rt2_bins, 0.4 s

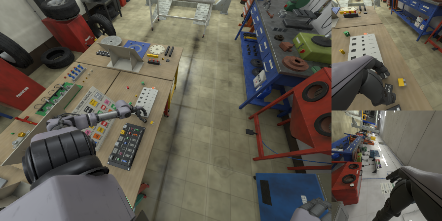R 509 -376 1269, 72 -62 -30, 67 53 52, 96, tips 15 -12 123, 26 105 124, 5 106 125, -16 106 122, -40 102 103. L 311 480 926, 4 -59 -81, -75 -55 36, 47, tips 15 -16 125, 23 -78 126, 5 -80 125, -11 -40 66, -27 -38 59. Base. Camera 201 51 1763, 31 38 -87, 78 -63 0

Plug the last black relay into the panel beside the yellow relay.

0 128 128 128 128 128 128 0 128 128 128 128 128 128 128 128 128 128 128 128 128 128 128 128 128 126 158 148 176 150 128 128 128 128 131 128 128 130 128 128 128 128 128 128 128 128 128 128
